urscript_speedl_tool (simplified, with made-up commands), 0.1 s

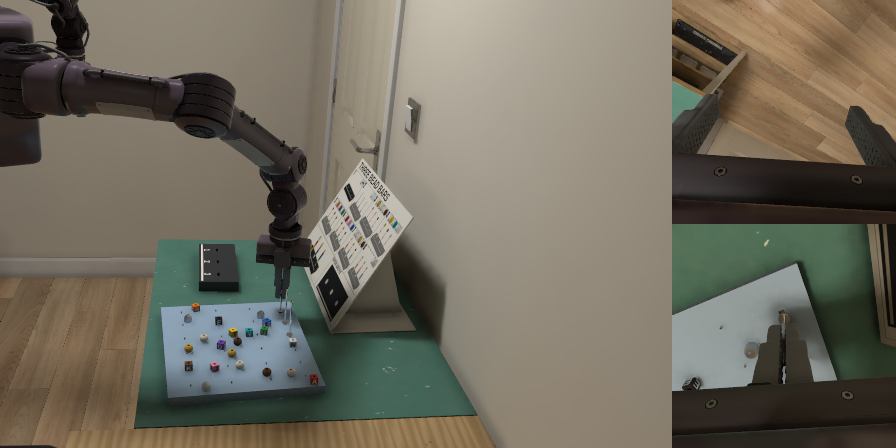R -58 699 1386, 0 100 0, 100 0 -3, 2. L -643 444 1841, 0 100 0, -61 0 79, 110. Base. Camera 764, 3 36 93, 100 -8 0

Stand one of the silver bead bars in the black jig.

right: speedl(in_tool([0.000, 0.001, -0.055, 0.00, 0.00, 0.00]), a=5)
right: rq_move(255)
left: speedl(in_tool([0.000, 0.000, 0.000, 0.00, 0.00, 0.00]), a=5)
left: rq_move(0)
set_base([0.000, 0.000, 0.00])
